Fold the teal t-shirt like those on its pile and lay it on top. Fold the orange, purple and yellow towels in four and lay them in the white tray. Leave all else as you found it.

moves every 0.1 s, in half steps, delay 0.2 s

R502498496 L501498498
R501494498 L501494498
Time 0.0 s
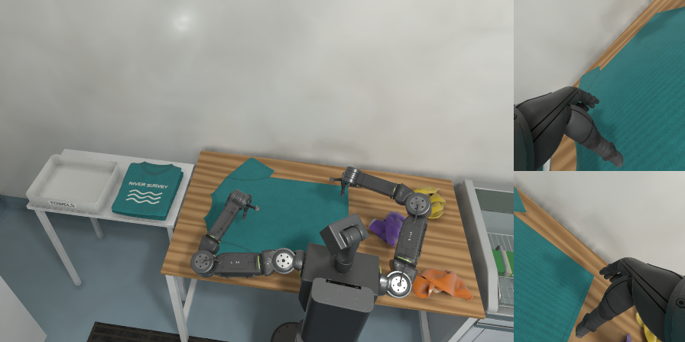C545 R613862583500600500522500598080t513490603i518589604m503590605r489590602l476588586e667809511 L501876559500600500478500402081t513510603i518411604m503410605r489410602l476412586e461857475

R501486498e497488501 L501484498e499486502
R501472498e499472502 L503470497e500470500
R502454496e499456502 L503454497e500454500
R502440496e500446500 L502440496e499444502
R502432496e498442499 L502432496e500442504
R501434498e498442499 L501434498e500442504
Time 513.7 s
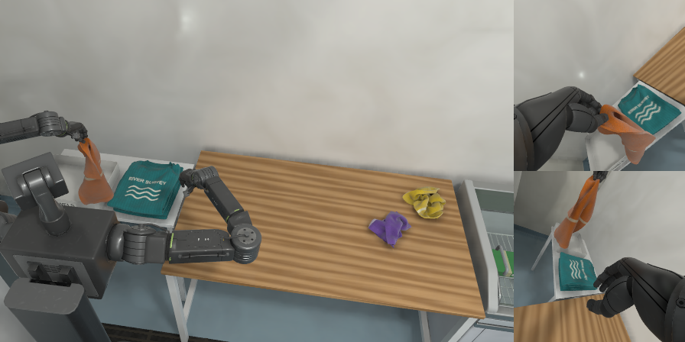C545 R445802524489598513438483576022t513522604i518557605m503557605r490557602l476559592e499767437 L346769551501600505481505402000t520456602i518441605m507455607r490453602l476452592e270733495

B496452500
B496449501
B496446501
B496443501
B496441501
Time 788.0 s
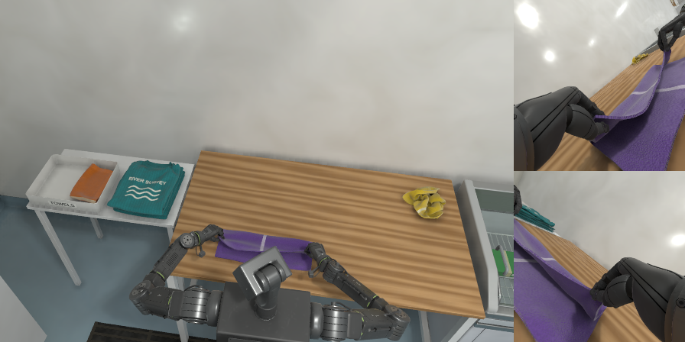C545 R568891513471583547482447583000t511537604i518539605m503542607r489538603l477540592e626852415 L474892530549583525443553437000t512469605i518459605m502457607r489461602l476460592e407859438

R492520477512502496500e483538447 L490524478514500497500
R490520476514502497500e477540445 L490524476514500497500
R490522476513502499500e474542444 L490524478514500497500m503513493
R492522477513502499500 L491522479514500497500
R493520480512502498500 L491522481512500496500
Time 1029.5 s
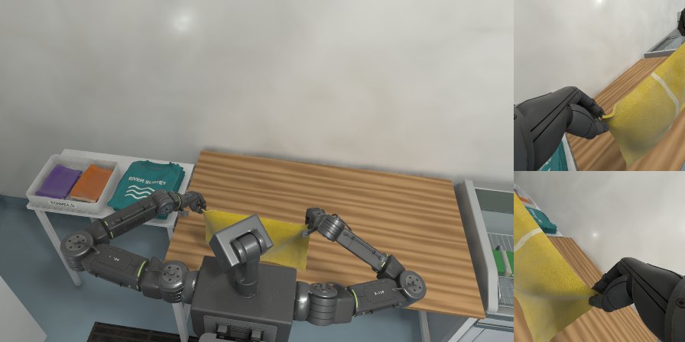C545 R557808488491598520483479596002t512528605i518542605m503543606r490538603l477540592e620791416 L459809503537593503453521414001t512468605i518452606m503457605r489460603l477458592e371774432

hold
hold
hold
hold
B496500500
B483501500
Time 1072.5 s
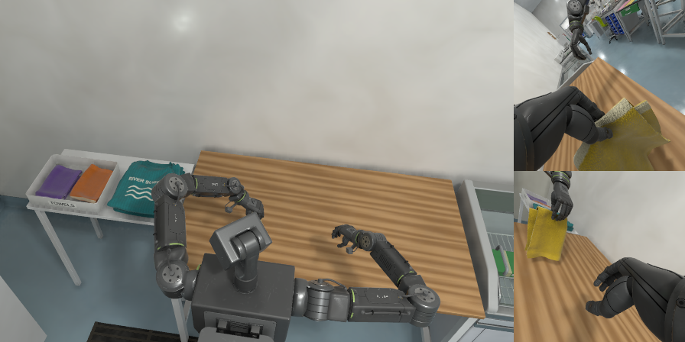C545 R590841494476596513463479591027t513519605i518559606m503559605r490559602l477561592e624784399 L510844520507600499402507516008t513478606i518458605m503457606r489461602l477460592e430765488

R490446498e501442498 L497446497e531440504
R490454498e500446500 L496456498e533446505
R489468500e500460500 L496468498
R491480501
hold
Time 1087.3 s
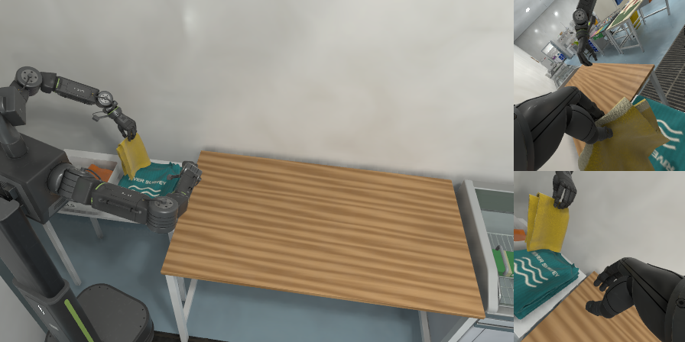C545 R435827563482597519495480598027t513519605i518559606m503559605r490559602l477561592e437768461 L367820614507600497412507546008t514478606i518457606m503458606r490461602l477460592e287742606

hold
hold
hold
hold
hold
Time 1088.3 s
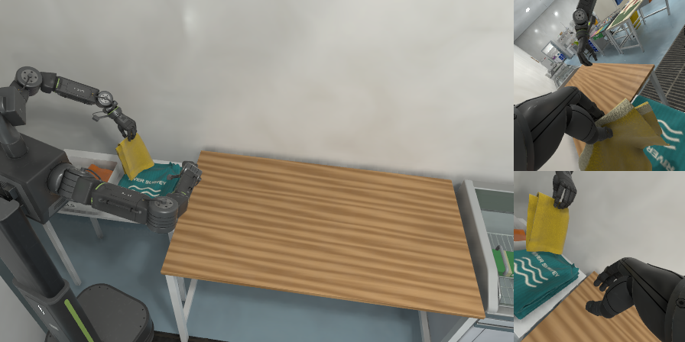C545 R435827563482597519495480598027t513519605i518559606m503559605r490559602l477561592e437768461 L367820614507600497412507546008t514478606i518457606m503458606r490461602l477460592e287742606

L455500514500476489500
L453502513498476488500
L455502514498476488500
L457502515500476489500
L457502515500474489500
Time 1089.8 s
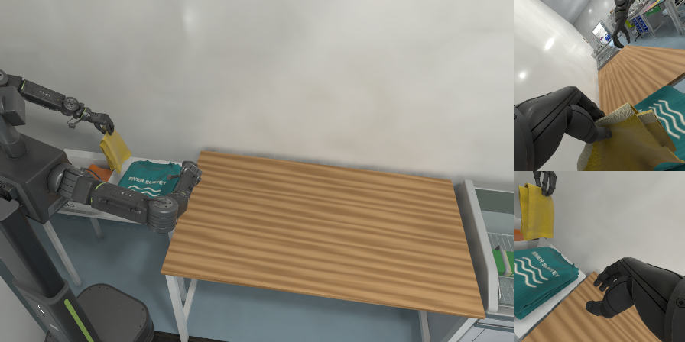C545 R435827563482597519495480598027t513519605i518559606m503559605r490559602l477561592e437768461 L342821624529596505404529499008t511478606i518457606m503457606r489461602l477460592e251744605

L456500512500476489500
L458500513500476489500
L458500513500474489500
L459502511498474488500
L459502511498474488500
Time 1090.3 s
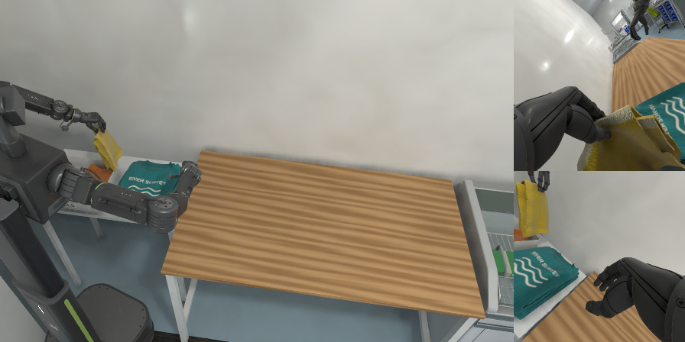C545 R435827563482597519495480598027t513519605i518559606m503559605r490559602l477561592e437768461 L332821627535593510409536483008t511478606i518457606m503457606r489461602l477460592e239748602

L458502513498476488500
L456500516499474493500
L454500518499474497500
L453500519497472501500
L454502522497472503500
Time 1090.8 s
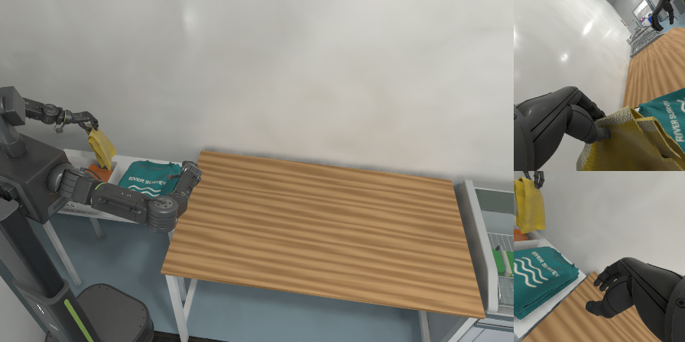C545 R435827563482597519495480598027t513519605i518559606m503559605r490559602l477561592e437768461 L323821631540590516416543466008t510478606i518457606m503457606r489461602l477460592e228754597

L454502522494472504500
L457502521496472505500e459510468
L468502515e466512473
hold
hold
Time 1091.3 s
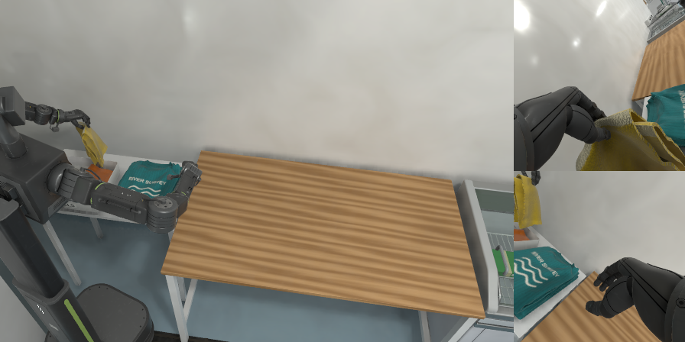C545 R435827563482597519495480598027t513519605i518559606m503559605r490559602l477561592e437768461 L313822636535591521424540449008t510478606i518457606m503457606r489461602l477460592e223753593

L501500498500498500500
hold
hold
hold
L487500505499490502500
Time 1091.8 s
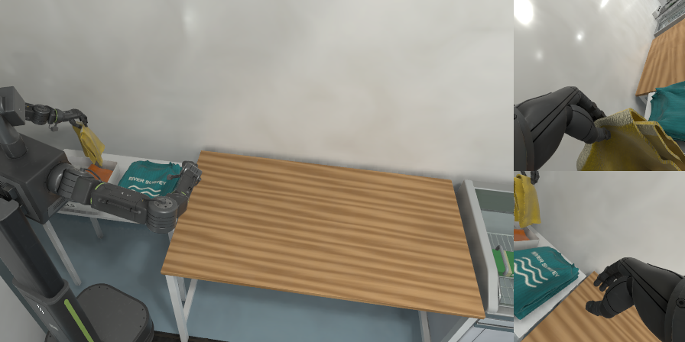C545 R435827563482597519495480598027t513519605i518559606m503559605r490559602l477561592e437768461 L310822637533592522426540446008t509478606i518458606m503457606r489461602l477460592e221753592

L470500514497482503500
L459502520496476505500
L454502522496472505500
L454504522496472505500
L453504524496472505500
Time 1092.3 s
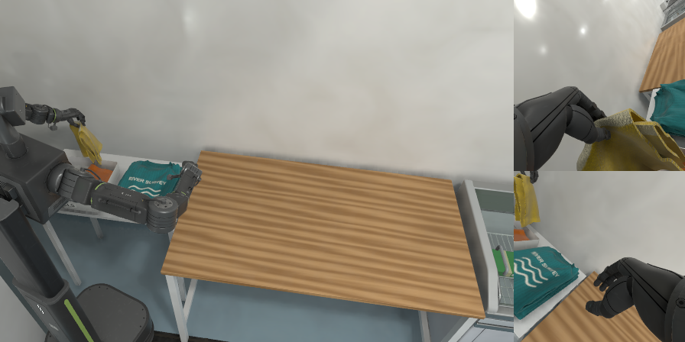C545 R435827563482597519495480598027t513519605i518559606m503559605r490559602l477561592e437768461 L306822640531592523430538440008t509478606i518458606m503457606r489461602l477460592e219753590

L453504524496472505500e466526468
L453504524496470505500e469530470
L451506523496470505500e469530470
L451506523496470505500e473526471
L451506523496472505500e476522475
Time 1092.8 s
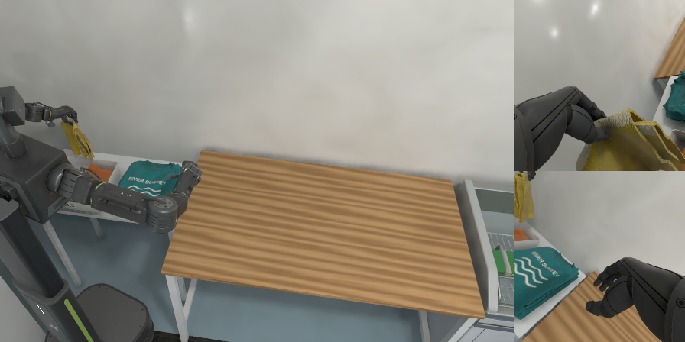C545 R435827563482597519495480598027t513519605i518559606m503559605r490559602l477561592e437768461 L296823645523594525442534426008t509478606i518458606m503457606r489461602l477460592e215757586

R508504492 L453504524497472503500e479520478
L453504524495472502500e481516479
L453504524496472505500e484516482
L454504522496472505500e485514485
L453504524496472505500e488514486
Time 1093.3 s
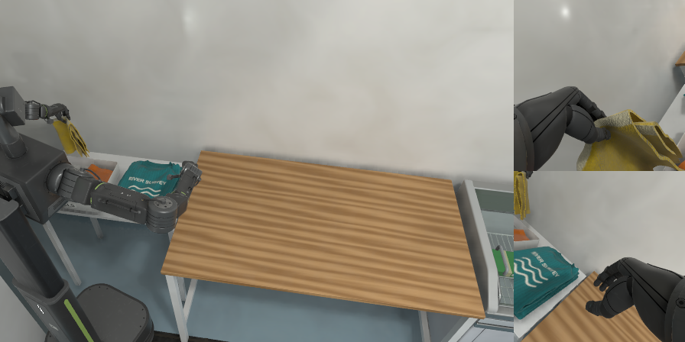C545 R435827563482597519495480598027t513519605i518559606m503559605r490559602l477561592e437768461 L285823651516595526458530415008t509478606i518458606m503457606r489461602l477460592e211760582

Re500506504 L453504524496470505500e488514486
L453504524496470505500
L453504524496472505500
L456504523496474505500
L470508526497480503500
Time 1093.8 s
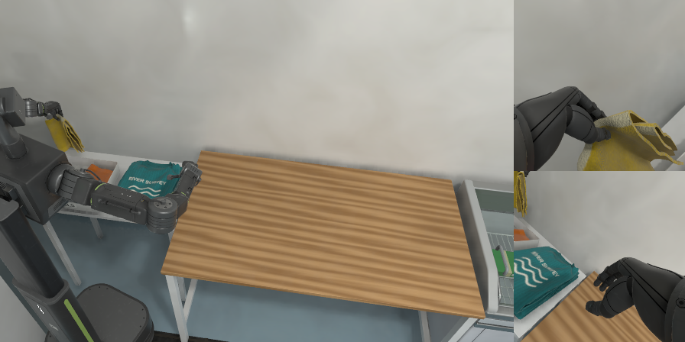C545 R435827563482597519495480598027t513519605i518559606m503559605r490559602l477561592e437769461 L275824656508596525475526407008t509478606i518458606m503457606r489461602l477460592e210762581

L488514530
L502518531
Re500504504 L506520533e518506520
Re500504504 L508518534e518508520
L508518532
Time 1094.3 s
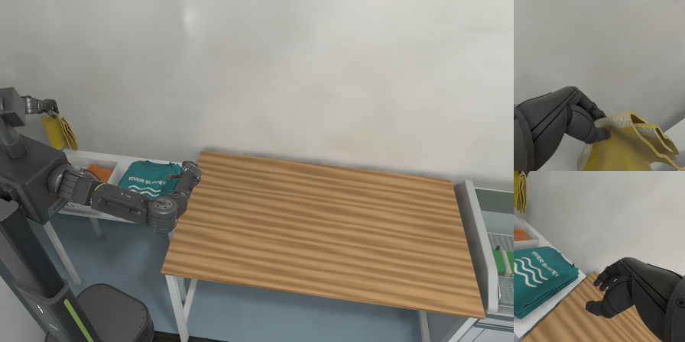C545 R435827563483597519495480598027t513519605i518559606m503559605r490559602l477561592e437769461 L269826663503597524487524404008t509478606i518458606m503457606r489461602l477460592e212762583

L507518531
L507518529
L506514522
hold
hold
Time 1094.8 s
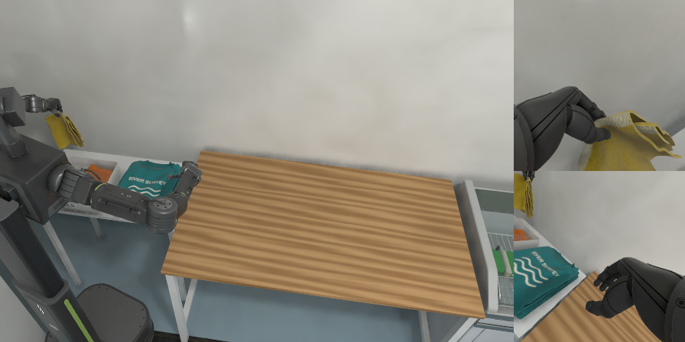C545 R435827563482597519495480598027t513519605i518559606m503559605r490559602l477561592e437769461 L270830670503597524487524404008t509478606i518458606m503457606r489461602l477460592e217762588

hold
hold
L502500494
hold
L505500493
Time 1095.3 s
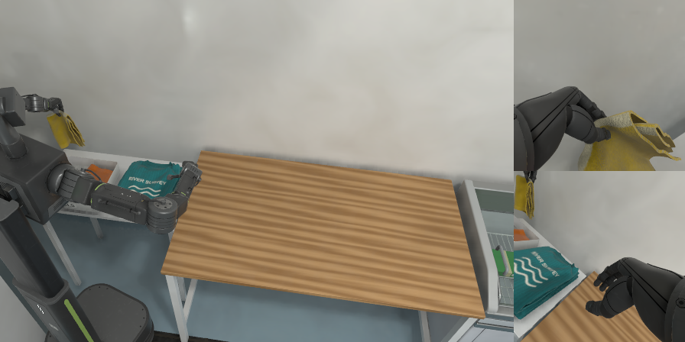C545 R435827563482597519495480598027t513519605i518559606m503559605r490559602l477561592e437769461 L270831672503597524487524404008t509478606i518458606m503457606r489461602l477460592e218763590

L508500492
L508500490
L508500492
hold
hold
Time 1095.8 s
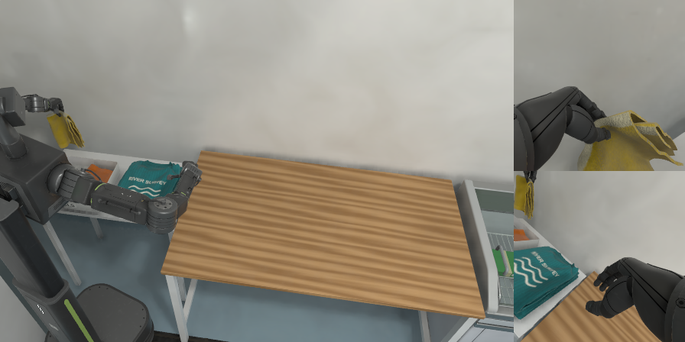C545 R435827563482597519495480598027t513519605i518559606m503559605r490559602l477561592e437769461 L271831672503597524487524404008t509478606i518458606m503457606r489461602l477460592e219763590

hold
hold
hold
hold
L502500494
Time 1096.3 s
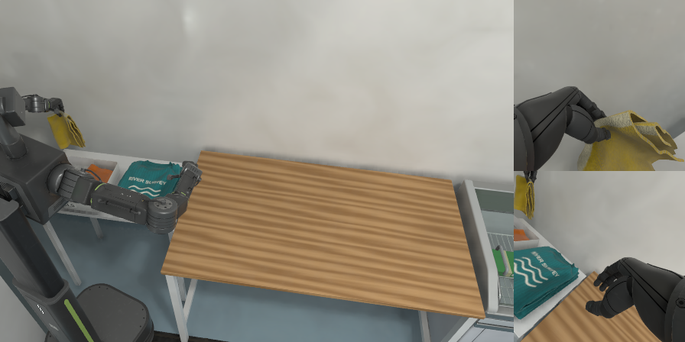C545 R435827563482597519495480598027t513519605i518559606m503559605r490559602l477561592e437769461 L271831672503597524487524404008t509478606i518458606m503457606r489461602l477460592e219763590

hold
hold
hold
hold
hold
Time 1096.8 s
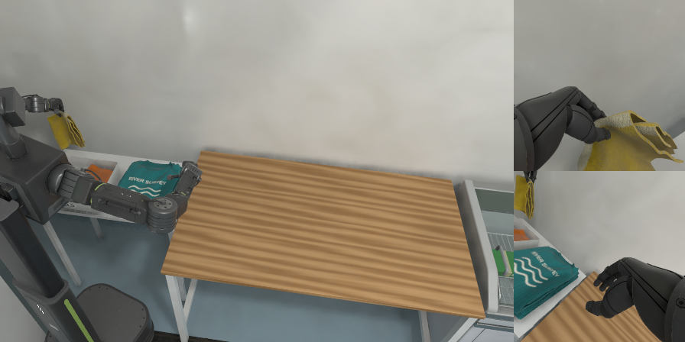C545 R435827563482597519495480598027t513519605i518559606m503559605r490559602l477561592e437769461 L271831671503597524487524404008t509478606i518458606m503457606r489461602l477460592e219763590

hold
hold
hold
hold
hold
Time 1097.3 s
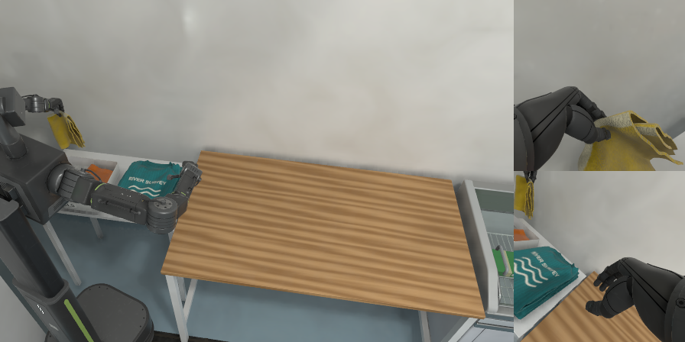C545 R435827563482597519495480598027t513519605i518559606m503559605r490559602l477561592e437769461 L271831671503597524487524404008t509478606i518458606m503457606r489461602l477460592e219763590

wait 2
L503510499
L503520503
L504528506
L504532506
L505536504
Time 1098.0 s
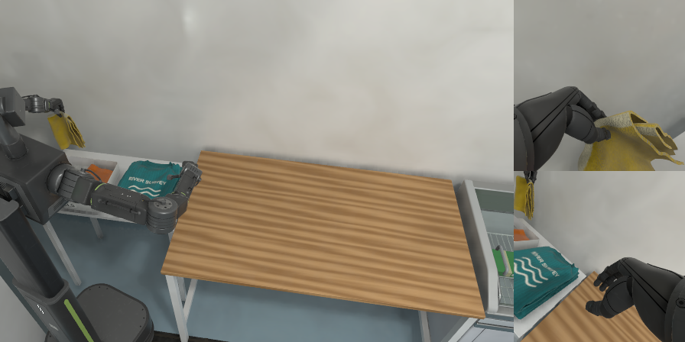C545 R435827563482597519495480598027t513519605i518559606m503559605r490559602l477561592e437769461 L271832672503597524487524404008t509478606i518458606m503457606r489461602l477460592e219763590

L504540500
L503542497
L502544496
L502546494
L501544492
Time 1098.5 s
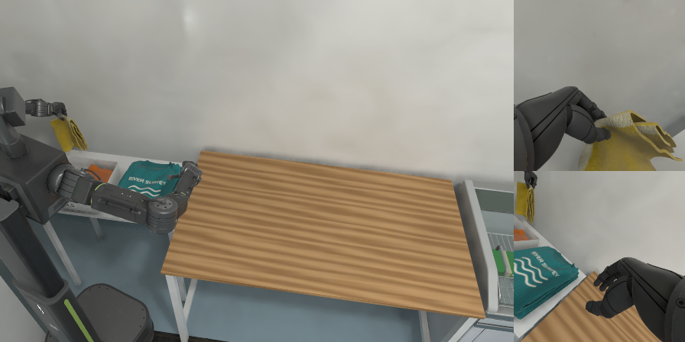C545 R435827563482597519495480598027t513519605i518559606m503559605r490559602l477561592e437769461 L271840674503597524487524404008t509478606i518458606m503457606r489461602l477460592e222765593

L498538478504500500500
L496528464507500499500
L494520452509500499500
L494516446512500498500
L496514446512500498500
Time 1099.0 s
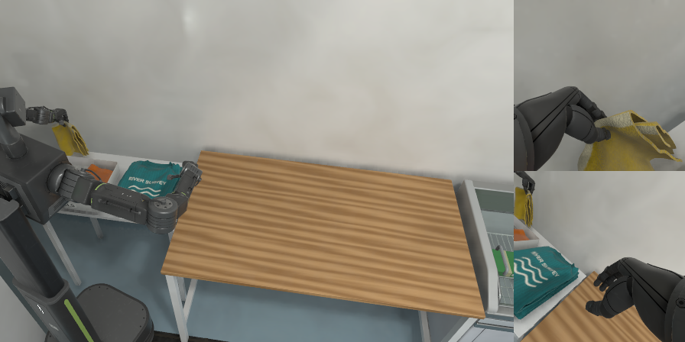C545 R435827563482597519495480598027t513519605i518559606m503559605r490559602l477561592e437769461 L271848671503597525487526404008t509478606i518458606m503457606r489461602l477460592e223769593

L496514446512500498500
L496514446512500498500
L496514446512500498500
L497514445510500498500e481504479
L494514446510500498500e484500482
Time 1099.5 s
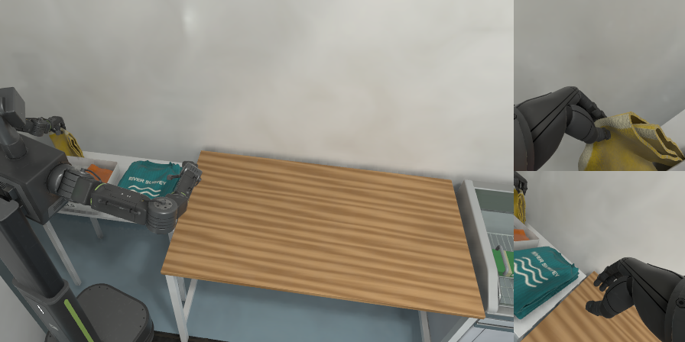C545 R435827563482597519495480598027t513519605i518559606m503559605r490559602l477561592e437769461 L270851661504594533487533407008t509478606i518458606m503457606r489461602l477460592e218772588

L494516446512500498500e485504483
L496518446512500498500
L496520446512500498500
L496520448512500498500
L496520448512500498500
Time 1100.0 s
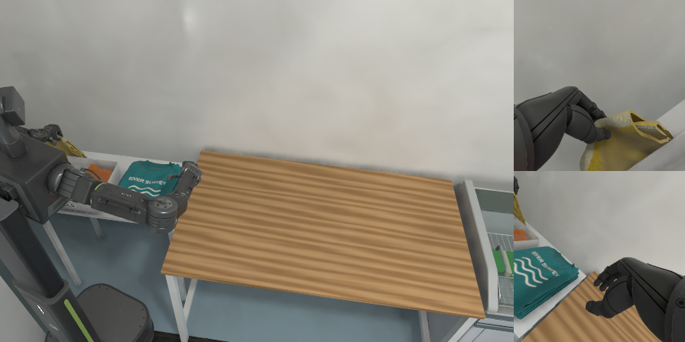C545 R435827563482597519495480598027t513519605i518559606m503559605r490559602l477561592e437768461 L268854651505592540487540409008t510478606i518457606m503457606r489461602l477460592e215773585

L496520446512500498500
L496518446512500498500
L497518449512500498500
L498512462
hold
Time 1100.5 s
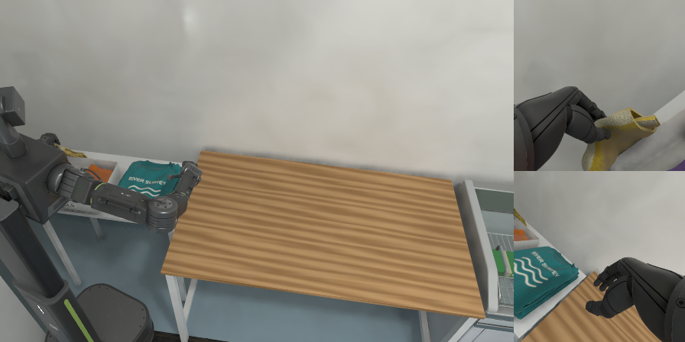C545 R435827563482597519495480598027t513519605i518559606m503559605r490559602l477561592e437768461 L267858641506588547488547413008t510478606i518457606m503457606r489461602l477460592e214776584

hold
hold
hold
hold
hold
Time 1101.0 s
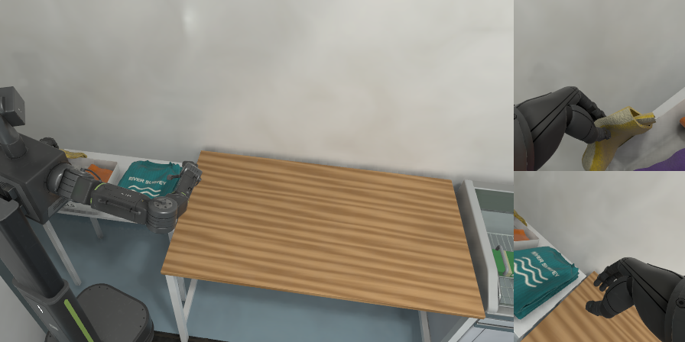C545 R435827563482597519495480598027t513519605i518559606m503559605r490559602l477561592e437768461 L266860637507587550488550414008t510478606i518457606m503457606r489461602l477460592e214777583

hold
L503500499
hold
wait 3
L500506480504500500500
L499512467507500499500
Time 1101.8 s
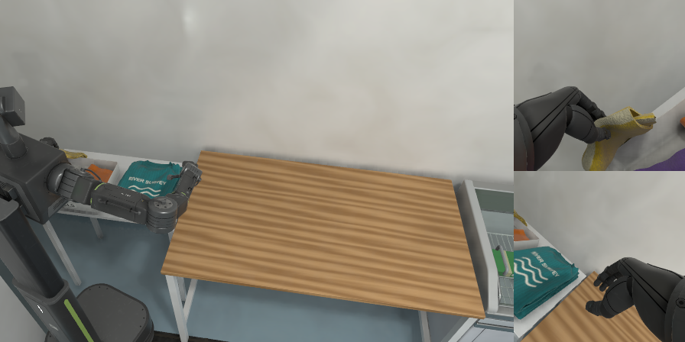C545 R435827563482597519495480598027t513519605i518559606m503559605r490559602l477561592e437768461 L266860637506587549488550414008t510478606i518457606m503457606r489461602l477460592e214777583

L498518458507500499500
L497520460
L498522462505500498500
L498524464
L499524465e498516490
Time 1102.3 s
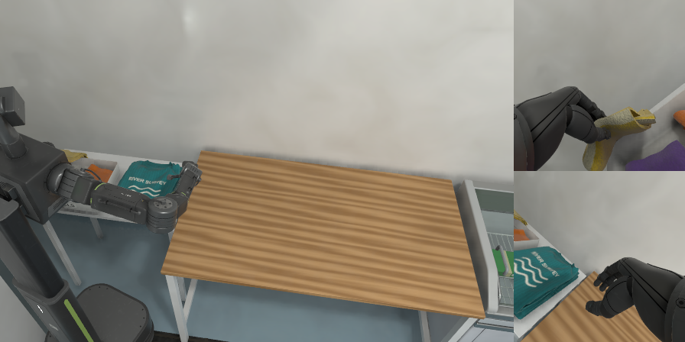C545 R435827563482597519495480598027t513519605i518559606m503559605r490559602l477561592e437768461 L265863632507585552488553416008t510478606i518457606m503457606r489461602l477460592e215779583

L498524464502500501500e496518488
L499524465e495520485
L498524464503500499500e495520485
L498524464503500499500e494518484
L498524464503500499500e494520482
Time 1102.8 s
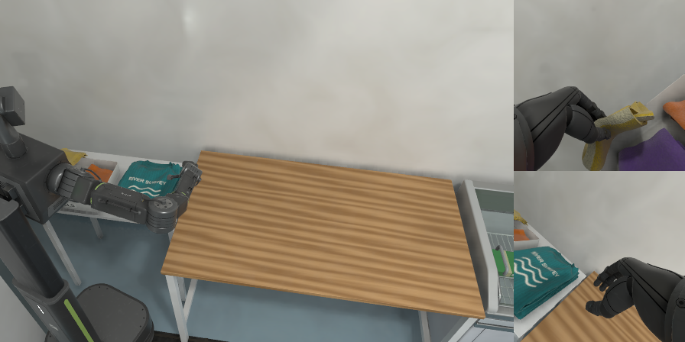C545 R435827563482597519495480598027t513519605i518559606m503559605r490559602l477561592e437768461 L265867625507584554488554417008t510478606i518457606m503457606r489461602l477460592e215784582

L498526469e494520482
L499530471497500501500e494520482
L499532476e494518482
L499532476495500502500e494518482
L498534478496500500500e494516482
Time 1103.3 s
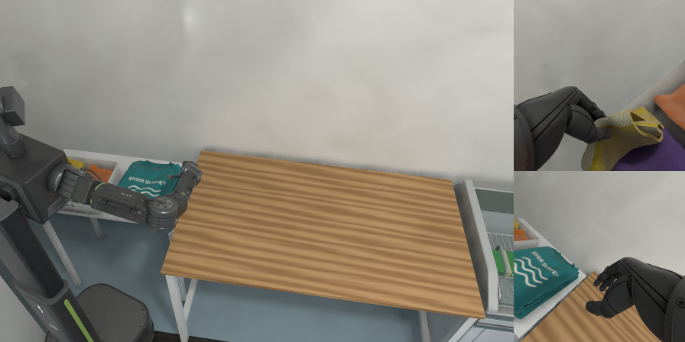C545 R435827563482597519495480598027t513519605i518559606m503559605r490559602l477561592e437768461 L264873619508584554489555417008t510477606i518457606m503457606r489461602l477460592e215789579

L499534476494500500500
L499534476494500500500
L499532476493500501500
L501528481493500501500e498512488
L502526486493500501500t502492498e495508487
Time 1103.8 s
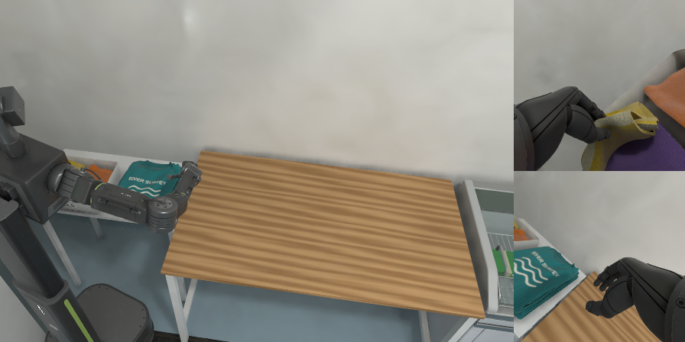C545 R435827563482597519495480598027t513519605i518559606m503559605r490559602l477561592e437768461 L263880615507586551488551415008t510478606i518457606m503457606r489461602l477460592e215793577

L500522489493500501500
L499520491493500501500
L499520491493500501500
L502520490493500501500
L502520490493500501500
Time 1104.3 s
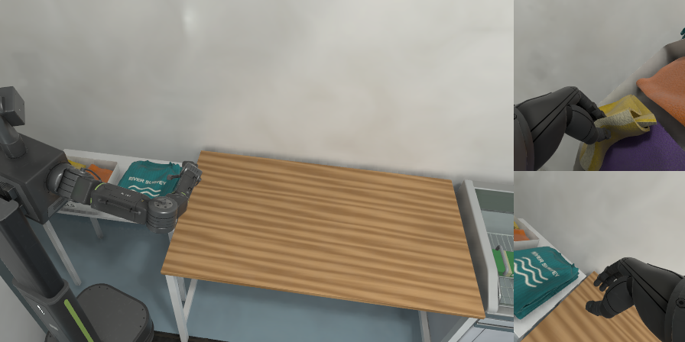C545 R435827563482597519495480598027t513519605i518559606m503559605r490559602l477561592e437768461 L263885613506589546488547412008t510478606i518458606m503458606r490461602l477460592e216796575

L503518493493500501500
L502514494
hold
hold
hold
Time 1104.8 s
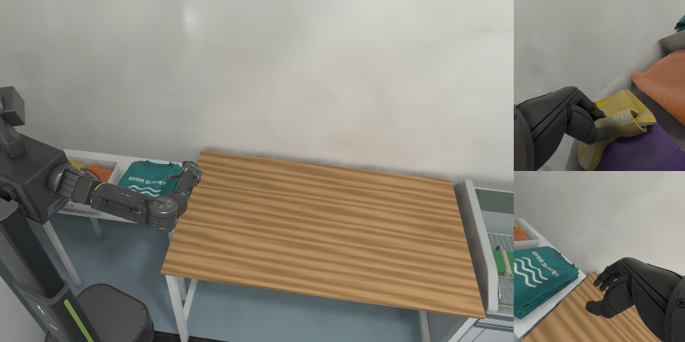C545 R435827563482597519495480598027t513519605i518559606m503559605r490559602l477561592e437768461 L263889611506591542488542410008t510478606i518458606m503458606r490461602l477460592e216797575

L502500496
hold
L502500494
L501498492
L501498487
L500498485503500499500
L501498483
L501498483t502491499
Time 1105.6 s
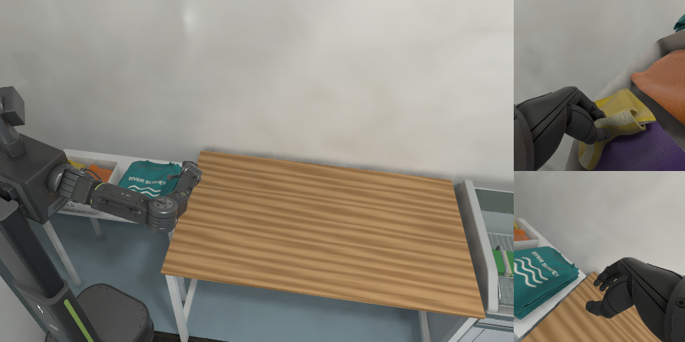C545 R435827563482597519495480598027t513519605i518559606m503559605r490559602l477561592e437768461 L262888610506591542488542410008t510478606i518458606m503458606r490461602l477460592e216798575

L500500485502500501500
L501502487
L502506490
L501508492m500502499
L501508492
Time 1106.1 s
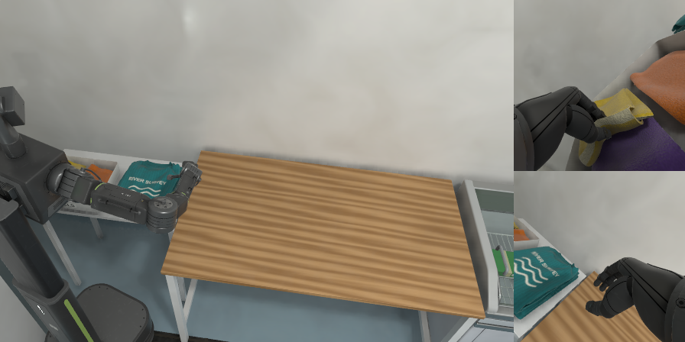C545 R435827563482597519495480598027t513519605i518559606m503559605r490559602l477561592e437768461 L262888608506590543488543411008t510477606i518457606m503458606r490461602l477460592e216798574

L501510492
L501508492
hold
hold
hold
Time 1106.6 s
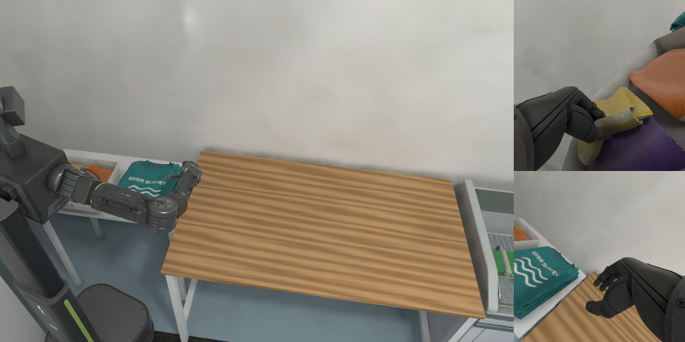C545 R435827563482597519495480598027t513519605i518559606m503559605r490559602l477561592e437768461 L262890607506590543487544411008t510477606i518457606m503458606r490461602l477460592e217799573

hold
L502500494
L501500492
L502500490498500499500
L501498487
L501498487
L501498487497500501500
